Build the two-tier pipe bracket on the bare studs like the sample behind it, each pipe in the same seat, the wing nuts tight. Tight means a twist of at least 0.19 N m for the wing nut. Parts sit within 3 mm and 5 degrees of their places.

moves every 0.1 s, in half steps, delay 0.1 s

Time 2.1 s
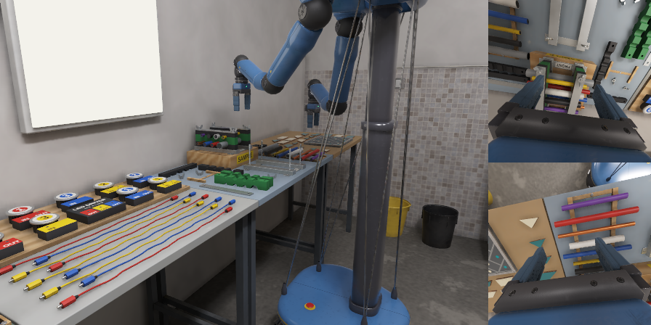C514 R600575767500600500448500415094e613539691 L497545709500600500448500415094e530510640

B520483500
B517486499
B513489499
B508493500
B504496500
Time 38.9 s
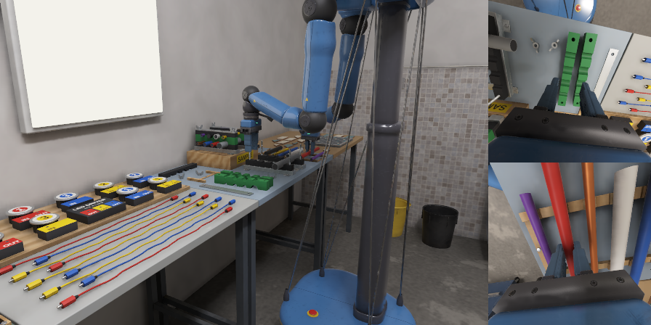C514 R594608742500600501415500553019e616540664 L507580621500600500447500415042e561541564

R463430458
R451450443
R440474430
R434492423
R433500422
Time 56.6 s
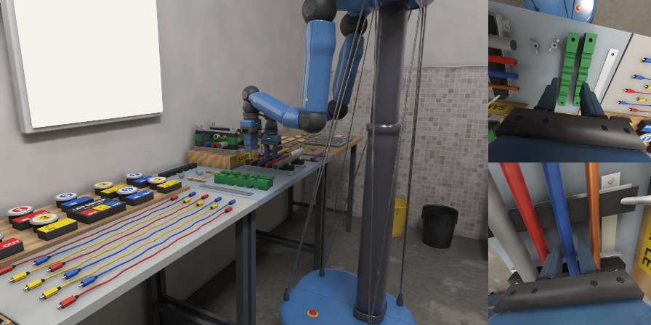C514 R534608690500600500415500552032e607540659 L507580621500600500447500415042e561541564

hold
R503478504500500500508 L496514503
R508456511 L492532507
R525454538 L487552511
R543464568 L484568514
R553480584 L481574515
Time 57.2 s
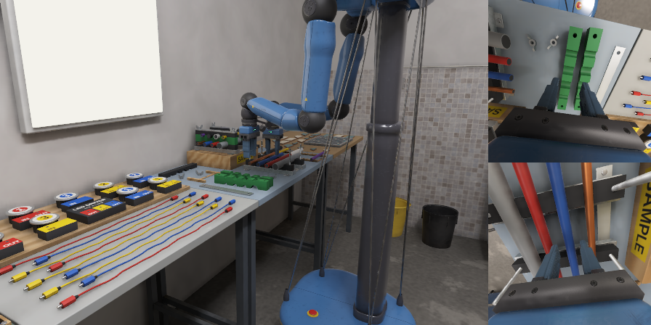C514 R539599698500600500415500552040e609540660 L505591623500600500447500415042e559541566

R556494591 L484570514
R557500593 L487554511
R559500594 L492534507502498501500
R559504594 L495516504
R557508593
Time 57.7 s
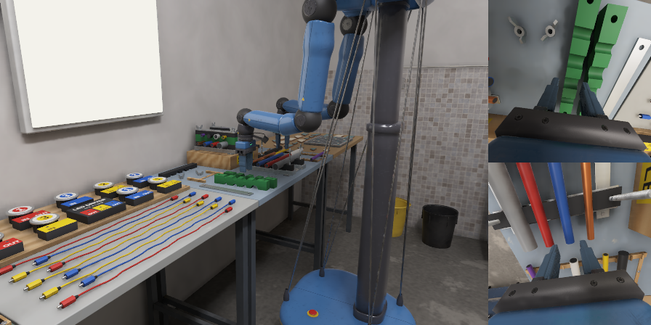C514 R555598724500600499415500552040e609540665 L501604625500600500448500414042e557541568

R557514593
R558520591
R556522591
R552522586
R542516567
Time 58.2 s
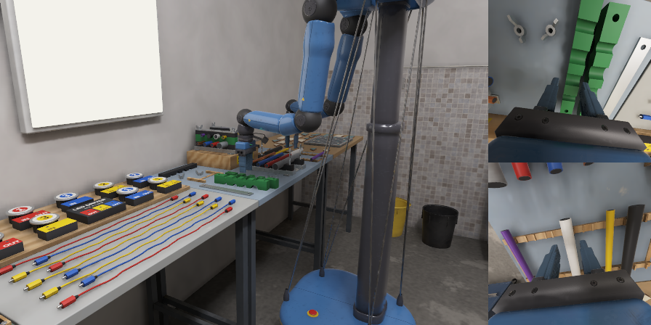C514 R571603748500600499415500552040e607537678 L501604625500600500448500414042e557541568

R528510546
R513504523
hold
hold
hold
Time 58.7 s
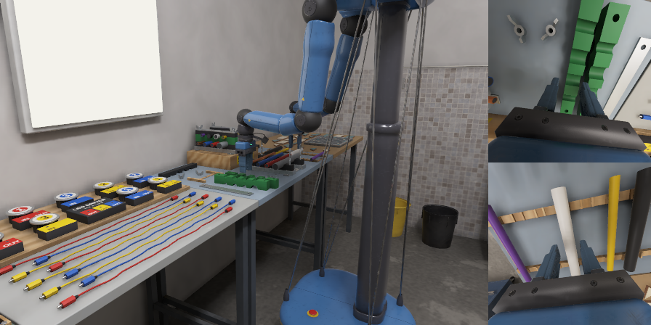C514 R574605754500600500415500552040e607536682 L501604625500600500448500414042e557541568

R500500500
L497498494500500500493
L492498480500498500500
L486498466500496500500
L479498453500494500500
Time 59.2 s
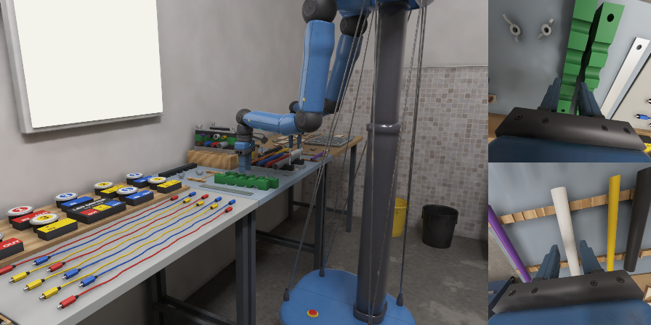C514 R574605755500600500415500552040e607536682 L500604621500600500449500414035e558541567

L479500453500492500500
L485502465
L491502479
L496502491497498501500
hold
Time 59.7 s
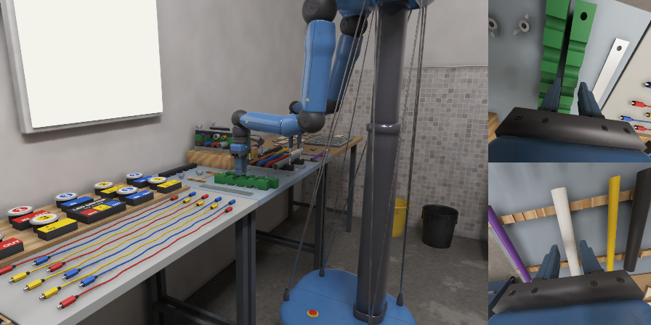C514 R574605754500600500415500552040e607536682 L496604613500600500453500412035e559541565

L502500501500500500500
hold
hold
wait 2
L499498497
hold
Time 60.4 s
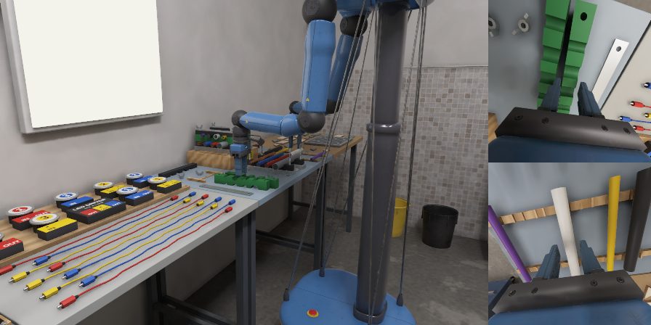C514 R574605754500600500415500552040e607536682 L496604613500600500453500412035e560541565

hold
hold
L500516500
L500534500
L502538501
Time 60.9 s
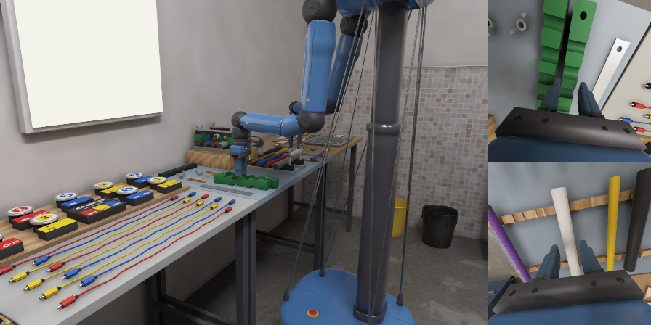C514 R574605754500600500415500552040e607536682 L496608613500600500453500412035e559541565

L499532502
L500518500
L500506500
hold
L500498500500500500465
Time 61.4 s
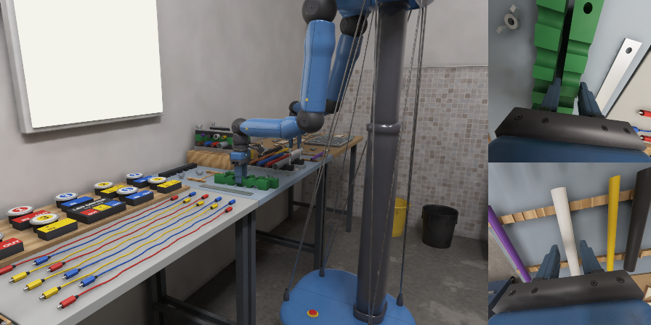C514 R574605754500600500415500552040e607536682 L496612613500600500453500412035e559541565

hold
hold
hold
hold
hold
L500478500
